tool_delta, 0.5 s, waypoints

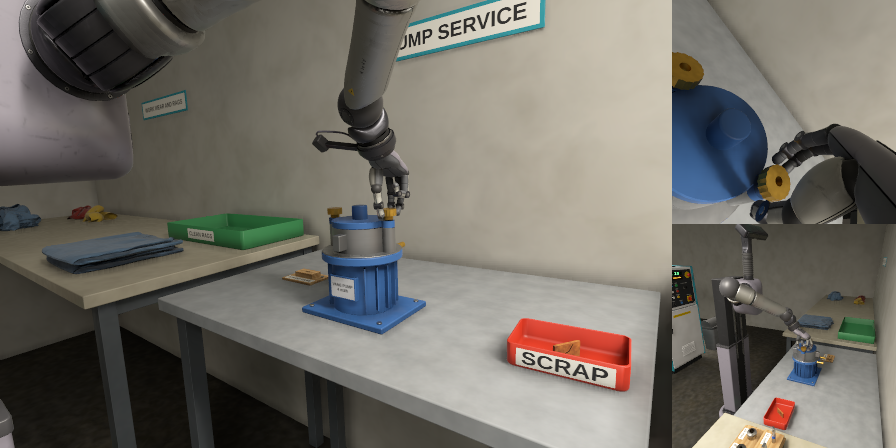R 89 91 712, 0 100 -1, 59 0 80, 37, tips 12 14 105, 20 63 105, 6 64 105, -8 34 55. Base. Camera 292, -1 15 99, 100 5 0

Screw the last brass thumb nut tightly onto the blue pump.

R500501501500500498490t501505500i500495500m500495500r500500499 B500500500
